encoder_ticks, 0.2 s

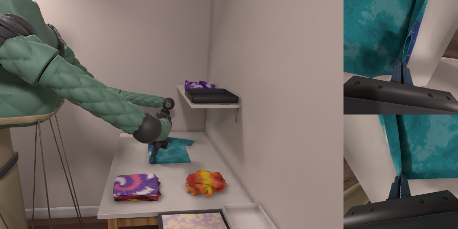R joints 55 -2 -94 68 -104 79 -13, 598 282 823, -32 2 -95, 94 -8 -33, 4. L joints 24 51 -32 81 58 -101 98, 672 584 876, -33 2 -94, -94 8 33, 3. Torso joints 931. Base. Camera 443 -1068 1472, 19 94 -27, 98 -19 2
2673,2024,979,2827,866,2952,1896,4,2319,2625,1683,2969,2706,894,3159,3,931,0,0,2048

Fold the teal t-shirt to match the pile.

2670,2019,989,2803,887,2958,1870,6,2360,2593,1661,2907,2686,877,3138,0,931,0,0,2048
